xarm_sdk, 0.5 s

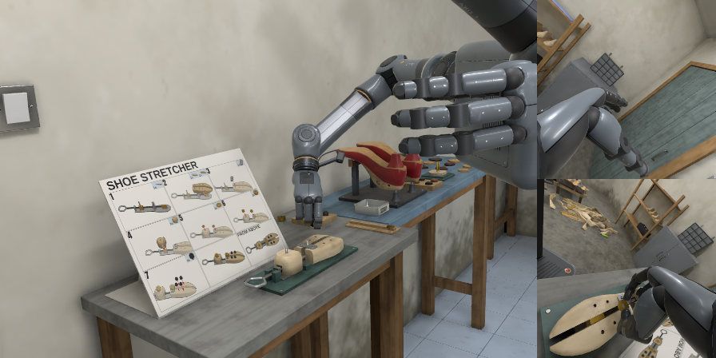R 418 -257 85, 5 -2 -100, 10 100 -2, 6, tips 18 29 108, 25 60 108, 6 45 65, -13 42 58. L 375 424 429, 88 -48 -6, -48 -88 1, 96, tips 17 13 122, 29 -106 123, 6 -107 125, -18 -107 121. Base. Camera 532 894 465, -1 -98 -22, -100 3 -6
right.set_servo_cartesian([417.7, -256.8, 85.0, -179.0, 3.1, 174.4])
right.set_gripper_position(58)
right.move_thumb(17.6, 29.4, 107.5)
right.move_index(25.1, 60.0, 108.5)
right.move_middle(5.6, 44.7, 65.4)
right.move_ring(-13.4, 42.0, 58.3)
left.set_servo_cartesian([375.3, 423.7, 429.1, 167.7, -86.8, -16.3])
left.set_gripper_position(850)
left.move_thumb(16.9, 12.6, 122.0)
left.move_index(29.1, -106.0, 123.5)
left.move_middle(5.6, -106.9, 124.6)
left.move_ring(-18.0, -107.0, 121.0)
base.move(0.0, 0.0, 0.0)

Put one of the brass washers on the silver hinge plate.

right.set_servo_cartesian([441.0, -231.9, 66.2, -180.4, 0.3, 168.2])
right.set_gripper_position(0)
right.move_thumb(18.1, 32.9, 105.9)
right.move_index(25.1, 56.1, 106.5)
right.move_middle(5.6, 44.9, 65.5)
right.move_ring(-13.3, 41.7, 58.3)
left.set_servo_cartesian([375.0, 424.1, 429.0, 167.3, -86.8, -15.9])
